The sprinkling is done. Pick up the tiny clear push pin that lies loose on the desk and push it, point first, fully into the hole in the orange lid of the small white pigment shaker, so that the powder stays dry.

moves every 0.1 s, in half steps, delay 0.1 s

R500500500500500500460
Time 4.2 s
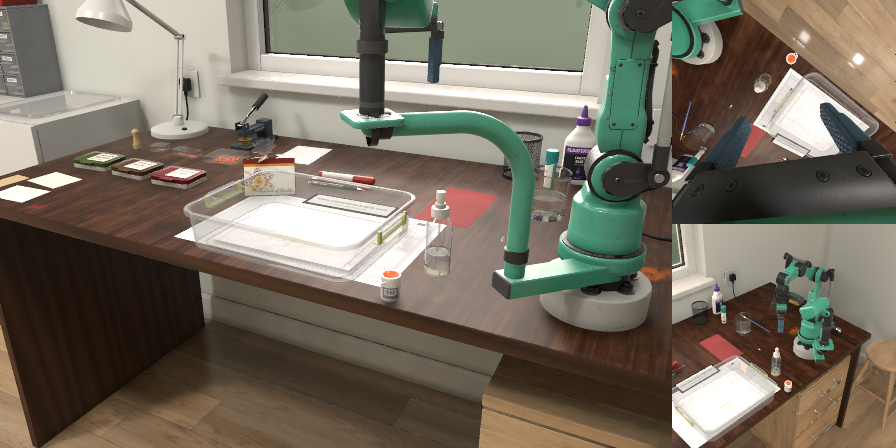C523 R523539462500600500404500472076

R508510504498502500460
R518524512496506500460
R536546525492516498500
R553568539488526496460
R565584547482534496480
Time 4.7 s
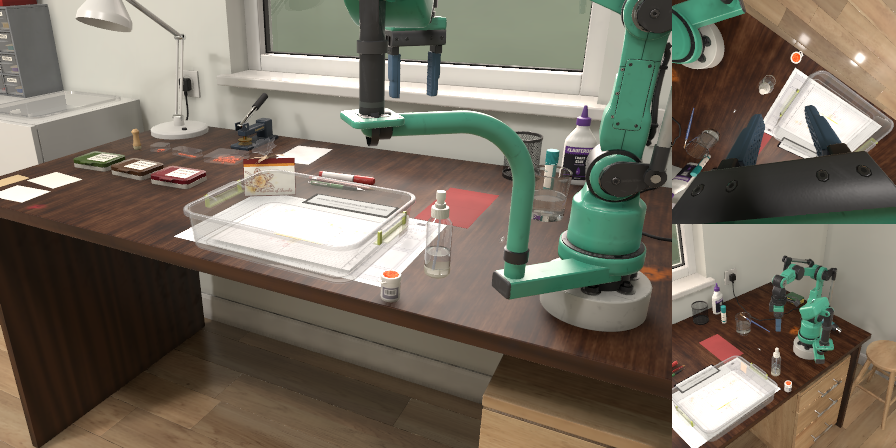C523 R529546465501600496402500480037

R567588547480540498500
R565588547478544500500
R565588549476546500500
R565586547476544502500
R565586547478544504500
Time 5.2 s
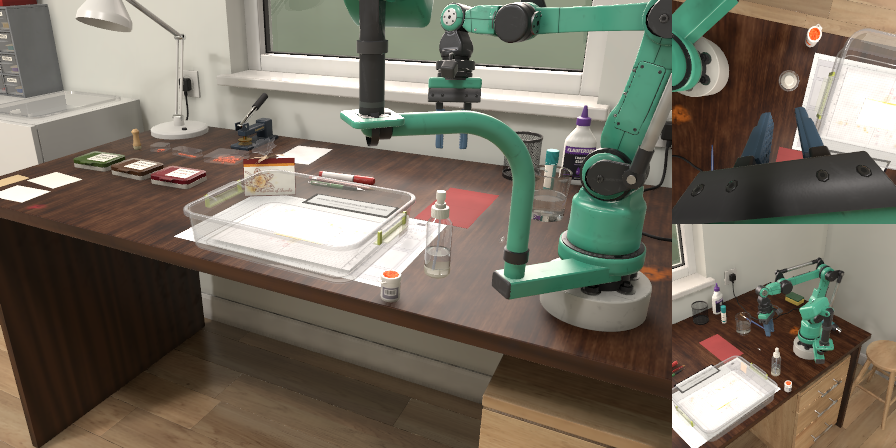C523 R546569478496597476401500517025

R565588547480540504500
R563588547482536504500
R563588547486530506500
R563590545490524504500
R561590543494514502500
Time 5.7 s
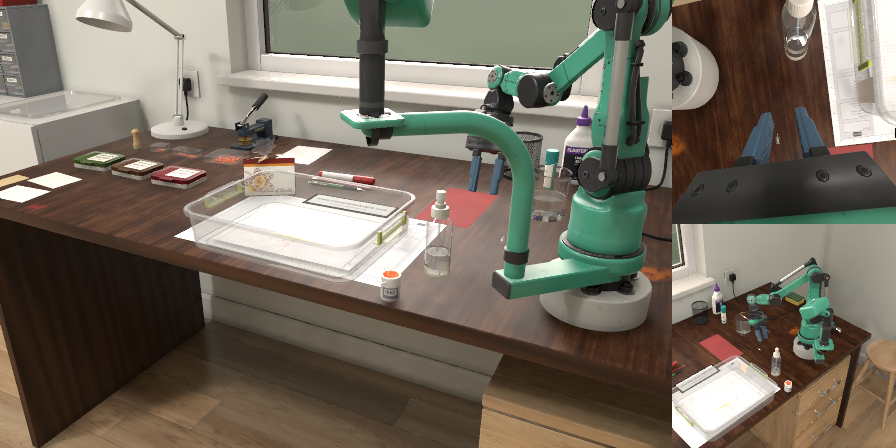C523 R562592490480591465412499548025

R557590539
R540570527
R522546516
R508522506
hold
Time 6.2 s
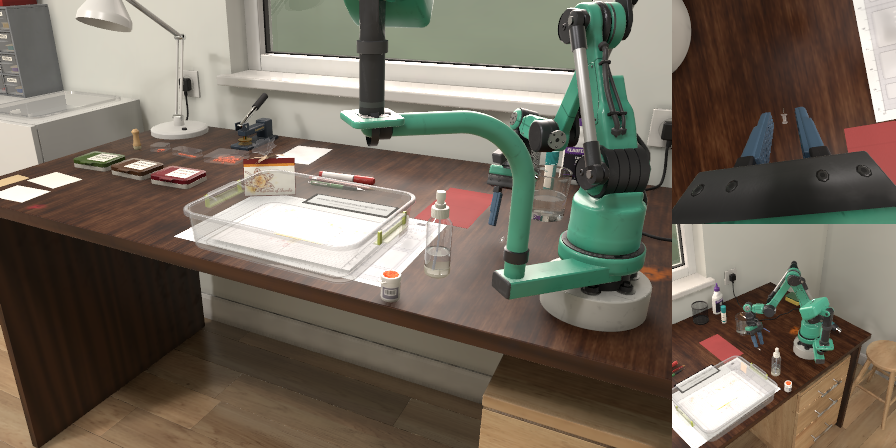C523 R572609497478590464414500552025

hold
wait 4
R500508500500506500494
R502518502500508500500
R502522502500508500500
R502520500500506500500
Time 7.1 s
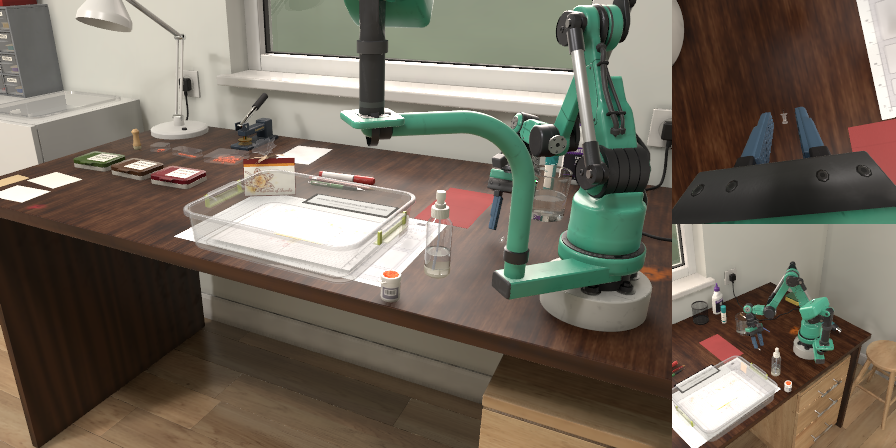C523 R573611497477591464416500554025

R502514500
R502510502500500500482
R500504500500500500500
hold
hold
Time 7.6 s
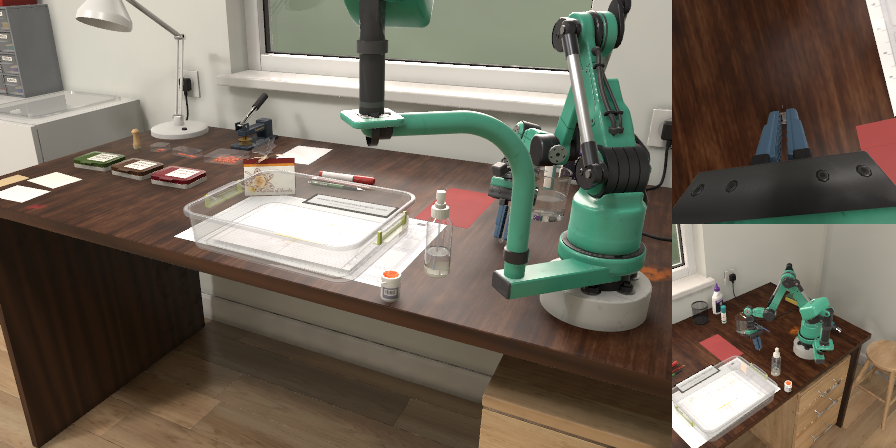C523 R573615497476591465417500556006

hold
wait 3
R496490506
R488476516500502500500
R463466543500516500500
R441464569500532500500
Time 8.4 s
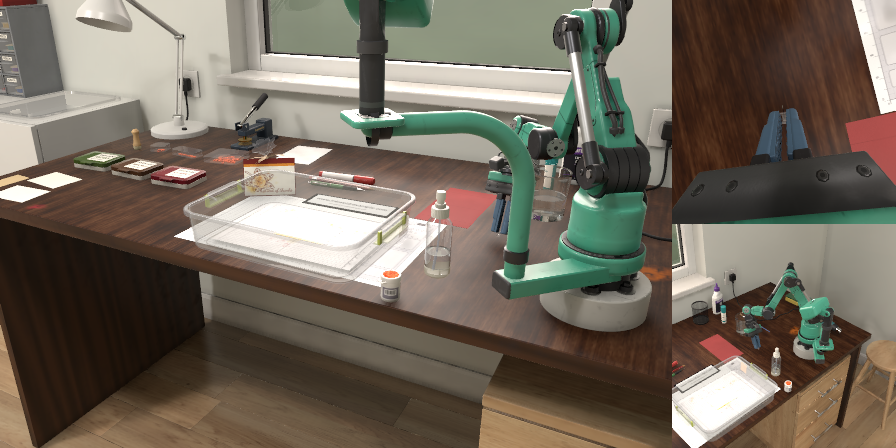C523 R571612499476591465418500557006

R433472579500550500500
R441484573502562502500
R445492567502570502500
R449496563500572502500
R451498561500570500500
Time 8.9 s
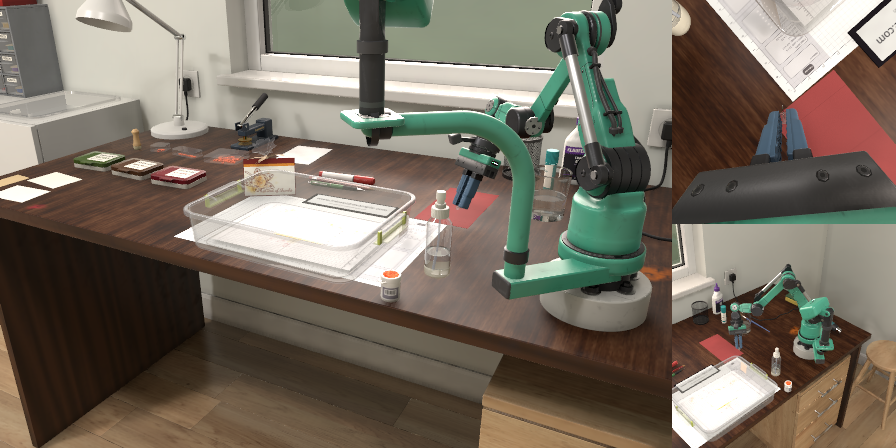C523 R556606518462591481455500589006

R453500561500570500500
R451504563500570500500
R451508565502568500500
R443514573502564500500
R437522579500558502500
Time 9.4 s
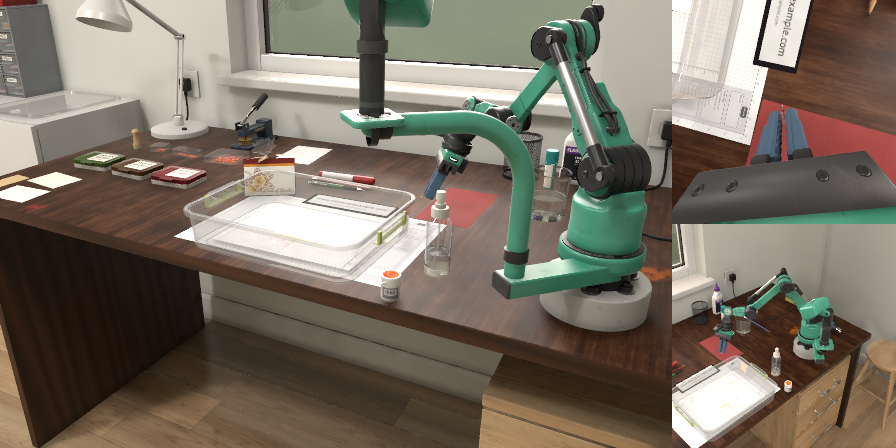C523 R545607532458591504509500600006

R449530567500536502500
R467532544
R482526522
R494514508500500500516
R500506500
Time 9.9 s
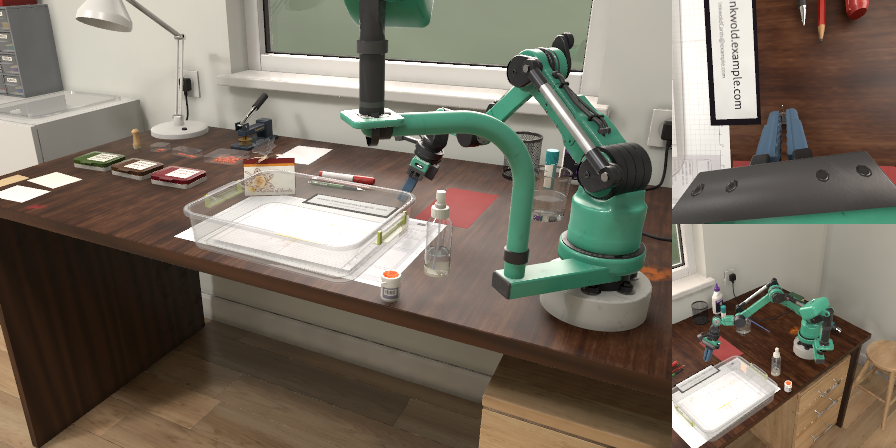C523 R534614547460590515536500593006

R500502500
hold
R500500500
hold
hold
hold
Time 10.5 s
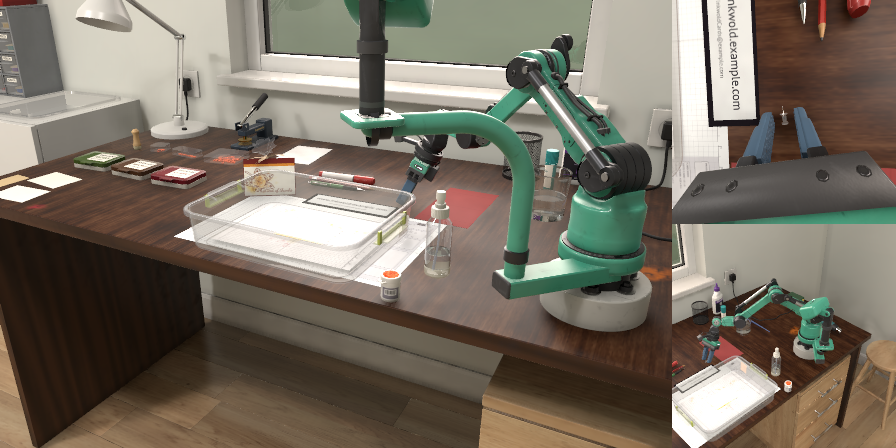C523 R534614547460590515536500593022

R500496500504500508500
R500492500508502518500
R500490500512502532500
R500492500517500544500
R500492500519500550500
R500494500519502550500
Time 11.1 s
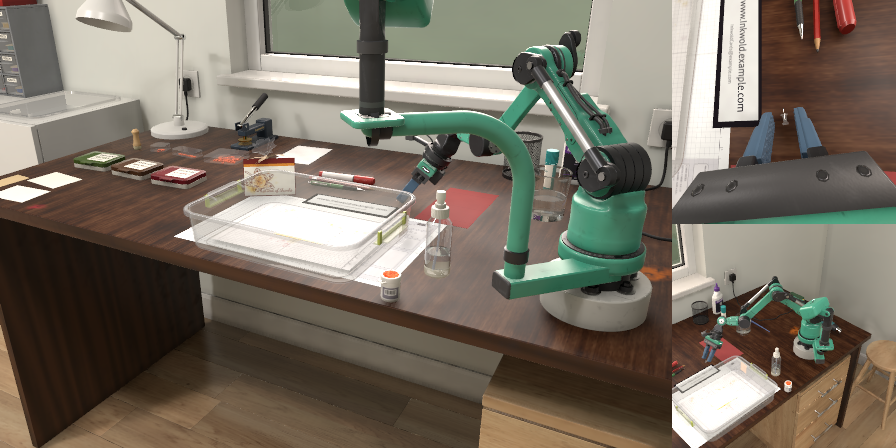C523 R534613546443579523536500593022

R502494500519502548500
R502496500517502544500
R502498500512500532500
R500502500508500522500
R500502500
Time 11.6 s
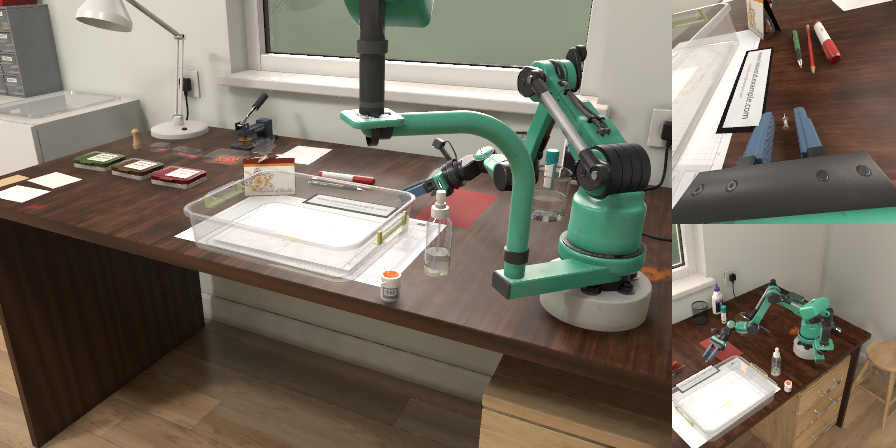C523 R534612546418547533538500593022

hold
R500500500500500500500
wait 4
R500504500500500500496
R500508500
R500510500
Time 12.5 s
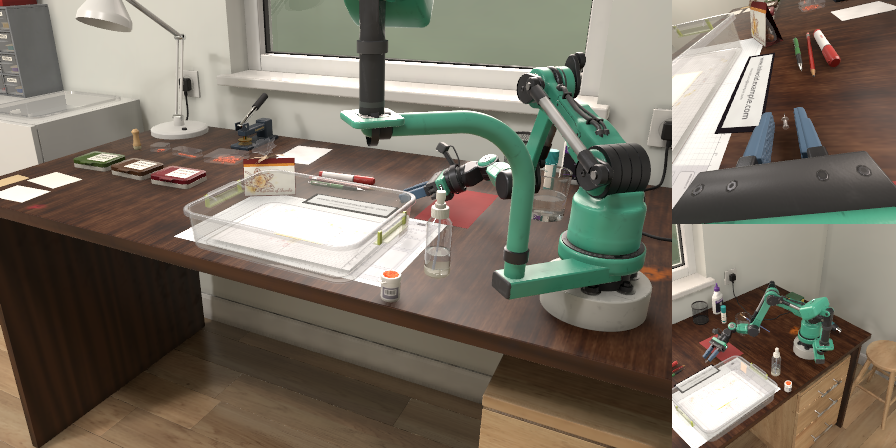C523 R534612546416542534538500593022

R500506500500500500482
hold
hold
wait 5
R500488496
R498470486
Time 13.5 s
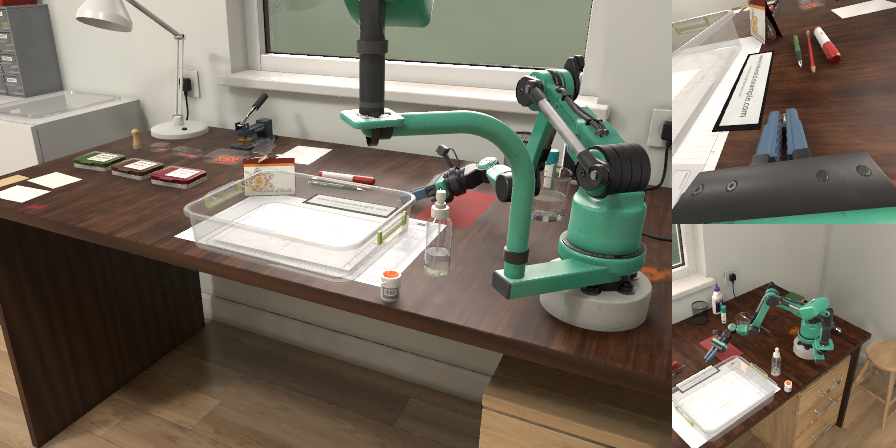C523 R534613546416542534538500593006

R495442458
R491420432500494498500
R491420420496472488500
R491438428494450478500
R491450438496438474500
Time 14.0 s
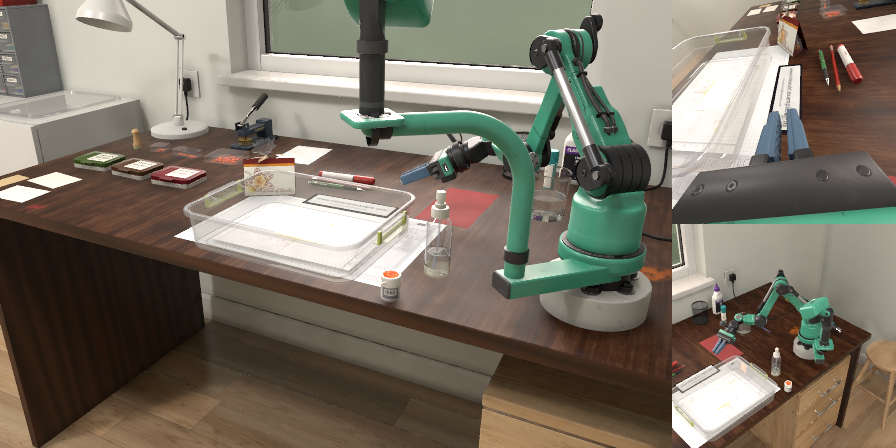C523 R532597533415548523526500597007

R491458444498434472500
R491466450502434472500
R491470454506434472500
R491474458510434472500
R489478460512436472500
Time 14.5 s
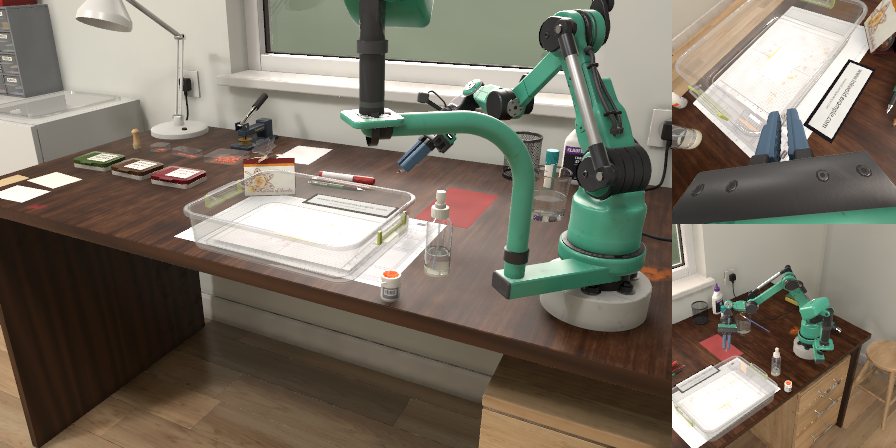C523 R530587519431569477468499595007

R489480460514436474500
R489480460518436478500
R489482460520434480500
R489484458522434482500
R489486458524436484500
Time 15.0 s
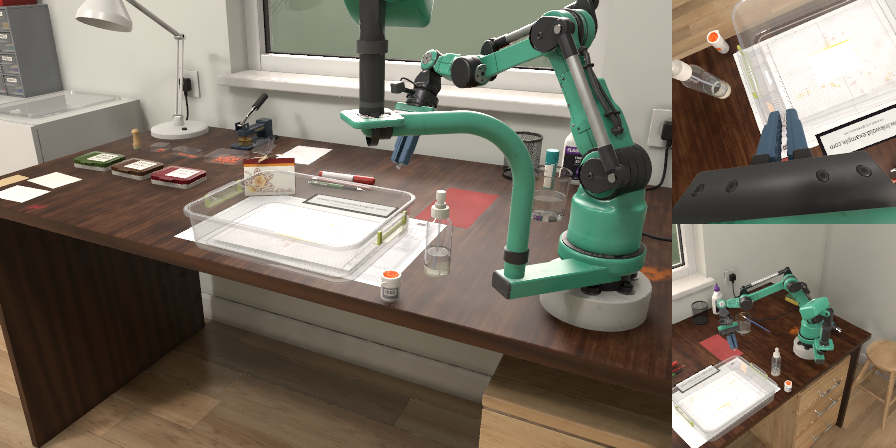C523 R527582509468585459421500561006

R489486458528434486500
R491488460528436490500
R491488458528436494500
R491490458528436498500
R491490456530434500500
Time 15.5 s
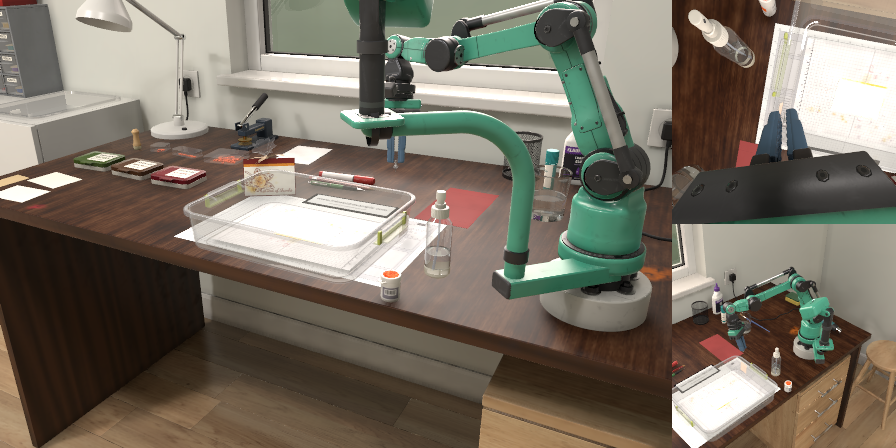C523 R525579498498596472400500507006

R493492456528434504500
R495492456528434508500
R495494456526436512500
R495496454526434514500
R495498454524436516500
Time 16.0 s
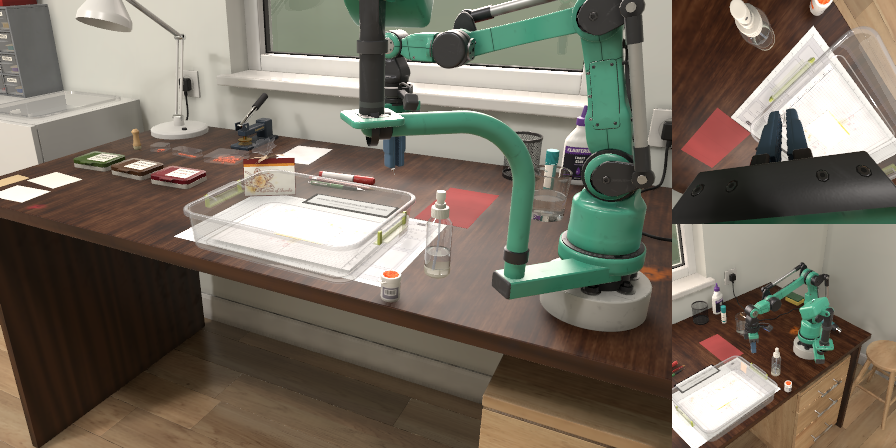C523 R523577487501600498413500450006

R497498452522436520500
R497500452518436522500
R497502452516436524500
R497504448514434526500
R497508444510434528500
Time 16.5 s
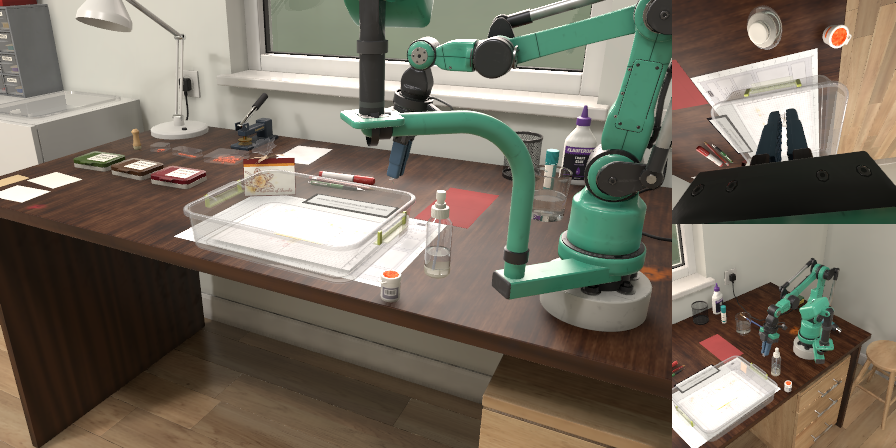C523 R522577476482598511449501414006

R497514442506436528500
R497522436504436528500
R495538424502448522500
R493558416500464516500
R493576430500482508500
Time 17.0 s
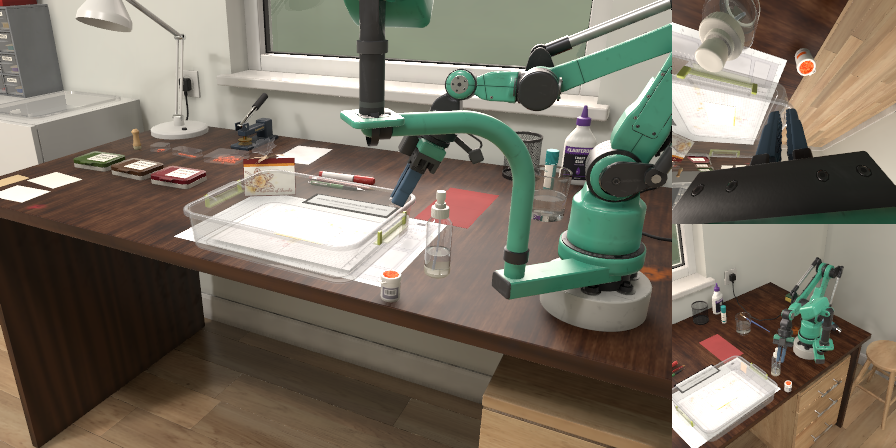C523 R521584457454589499505501400006

R495578454
R498558476
R500532490
R502514500
hold
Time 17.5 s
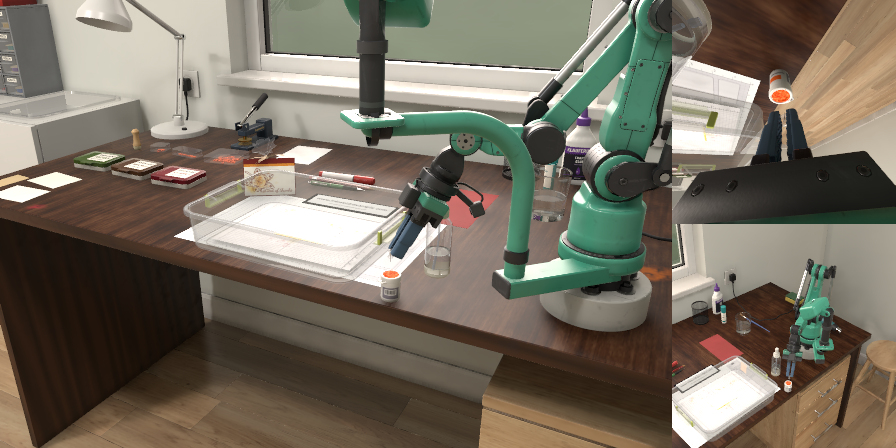C523 R520597448452588496510501401006

hold
hold
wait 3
R500506500
R500512502
R502516502
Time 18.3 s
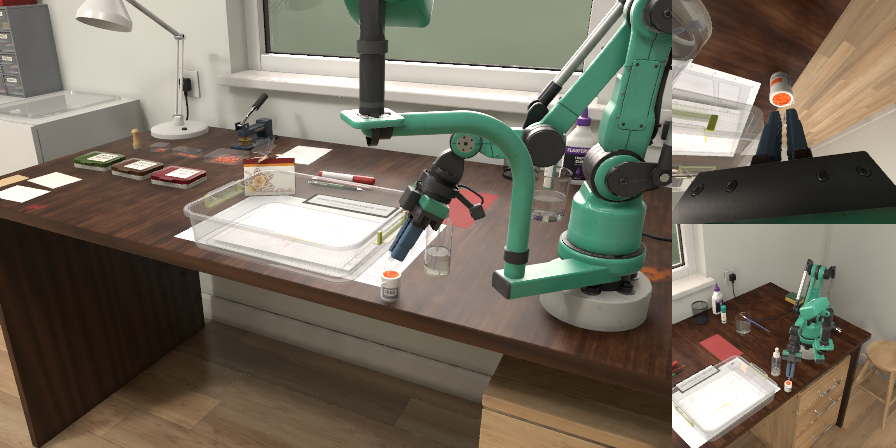C523 R521599448452588496510501401006

R502518502
R500516500
R500512500
R500510500
R500508500
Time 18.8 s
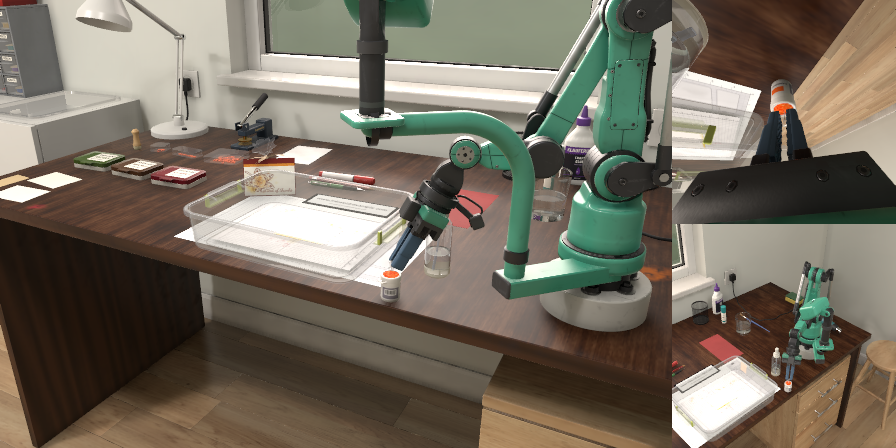C523 R521602449452588496510501401006

hold
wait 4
R500502500500500500510
hold
hold
R500500500
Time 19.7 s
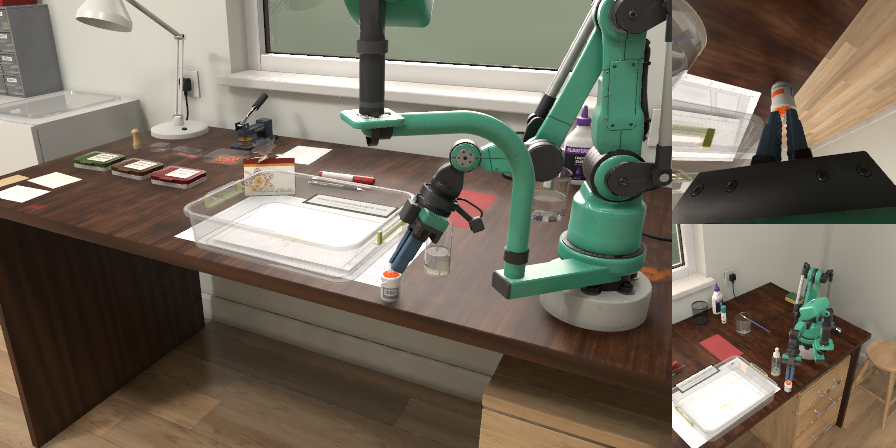C523 R521603449452588497510501400006

hold
hold
R496496500
R490488500
R486482500
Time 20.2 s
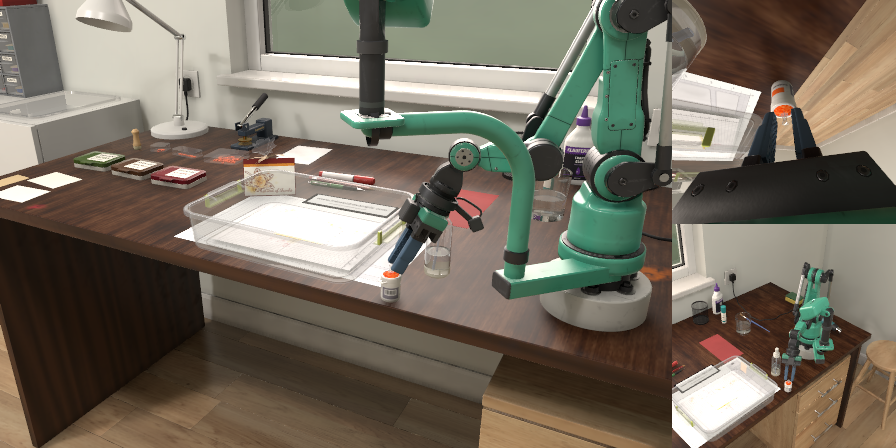C523 R520603449452588497510501400016

R484482498
R488486498500500500484
hold
R498498500
hold
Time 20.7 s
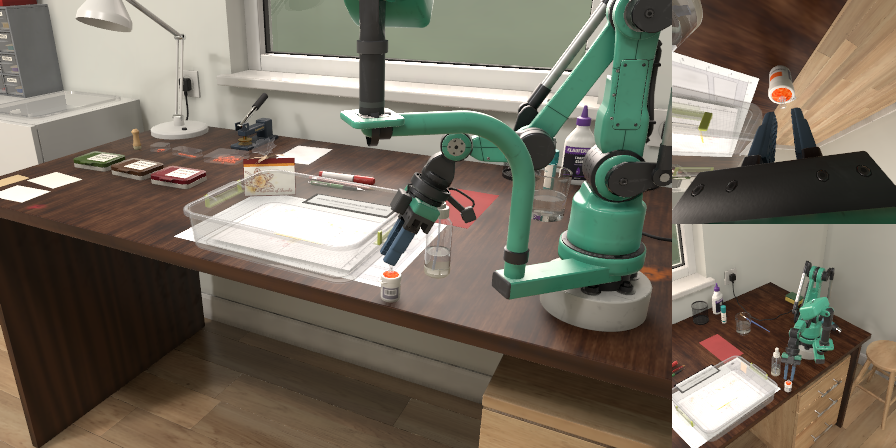C523 R518600448452588497510501400016

hold
hold
R500502500
R500504500
R500508500
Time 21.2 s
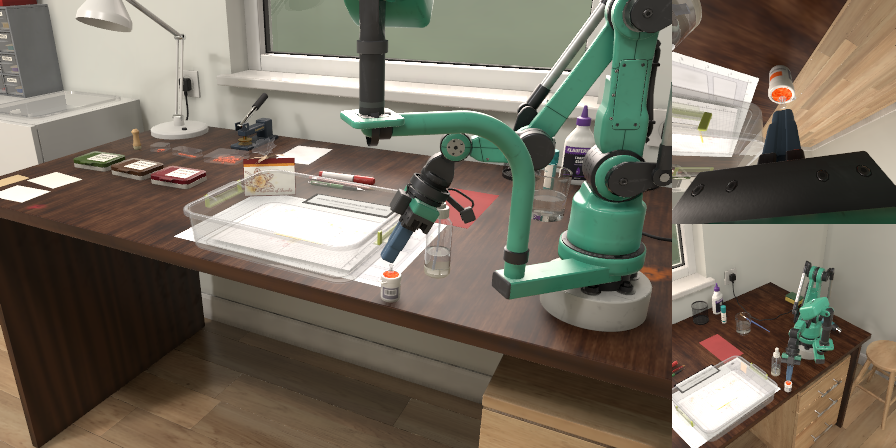C523 R517600448452588497510501400000

R500508500
R500508500
R502510500
hold
R500504500
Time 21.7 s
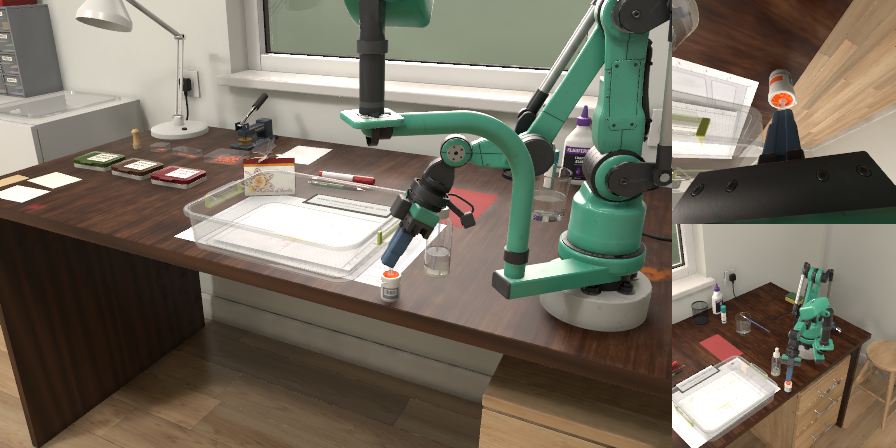C523 R517602448452588497510501400000

hold
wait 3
R500506500
R500508500
hold
hold
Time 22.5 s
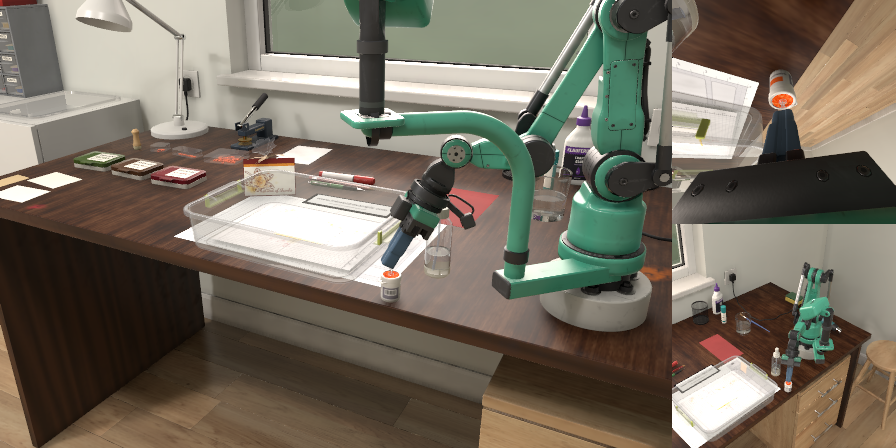C523 R517602448452588497510502400000

hold
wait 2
R500500500
R500490500500500500540
R502474500
R508458500500500498500
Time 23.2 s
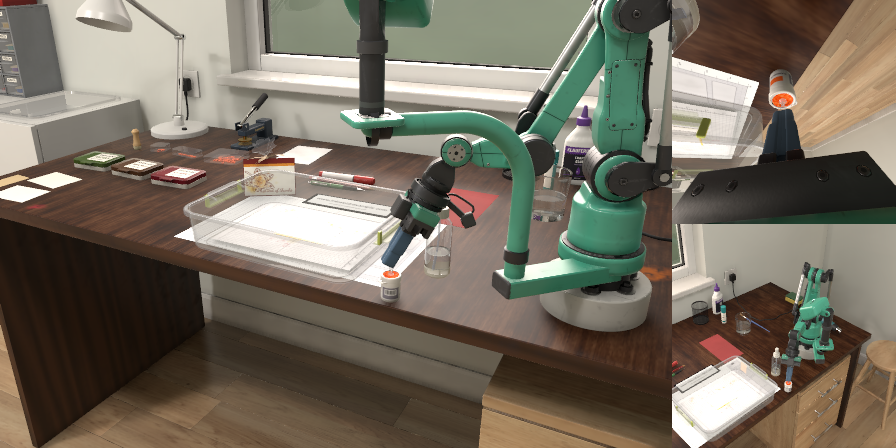C523 R518601448452588497510501400000

R522446502500500488500
R532444504500500480500
R530458504500500480500
R524472502500500486500
R512488500500500492500
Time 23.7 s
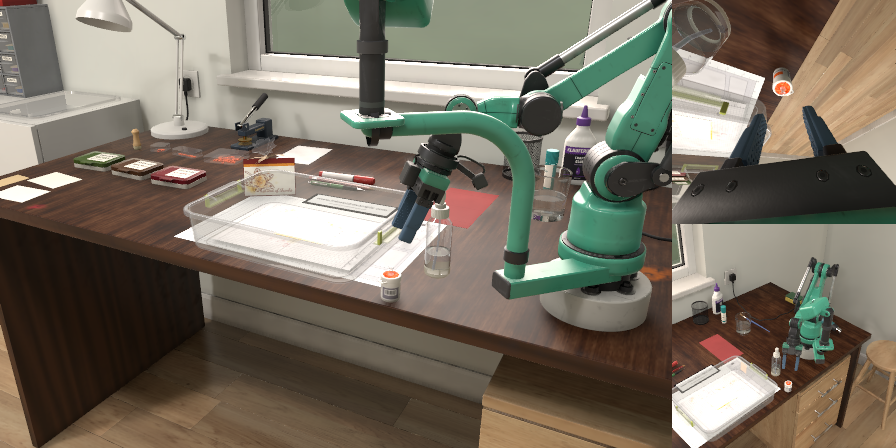C523 R523589449462592496510500400040

hold
hold
R500500500
hold
hold
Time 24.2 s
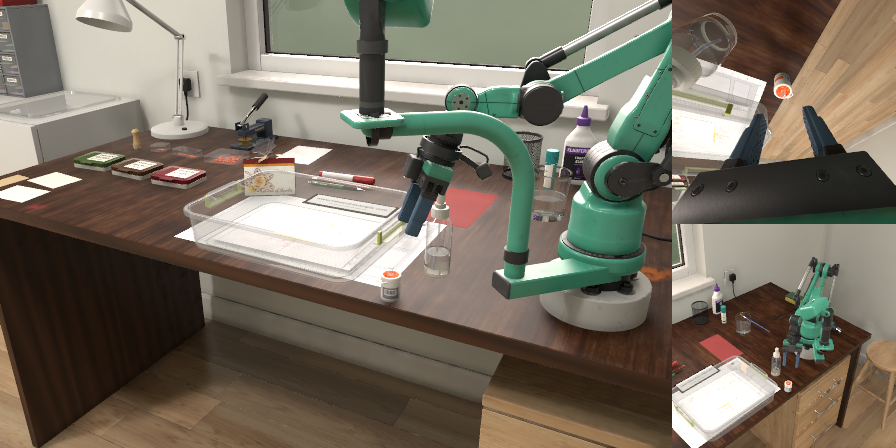C523 R524588449465594496510500400040

hold
hold
hold
hold
hold
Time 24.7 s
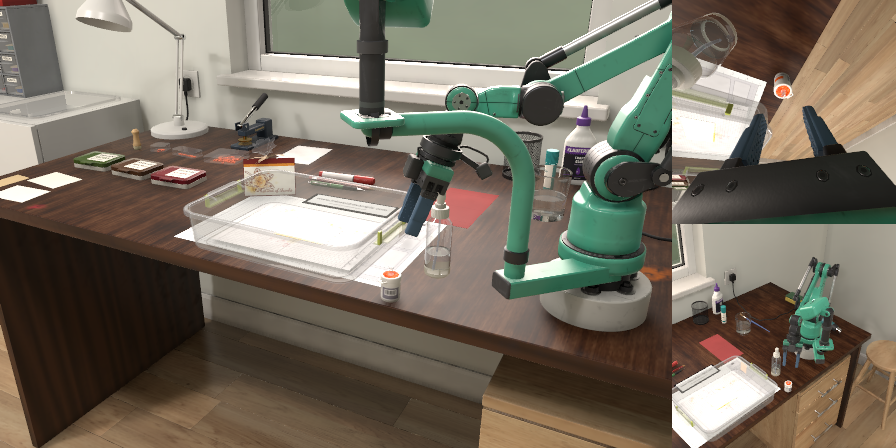C523 R525588449465594496510500400040

done
